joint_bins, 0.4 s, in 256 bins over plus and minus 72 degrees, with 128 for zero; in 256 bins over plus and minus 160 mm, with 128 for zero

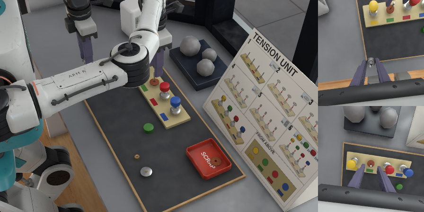R joints 90 -7 -95 57 -88 86 -124, 500 81 97, 0 0 -100, 15 -99 0, 42. L joints 99 48 -99 136 -87 84 -84, 305 161 124, 0 0 -100, 14 -99 0, 31. Torso joints 286. Base. Camera 164 -927 1066, 22 64 -73, 95 -32 1

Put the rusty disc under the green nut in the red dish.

121 127 124 125 124 122 127 83 128 128 128 128 128 128 128 56 128 128 128 128
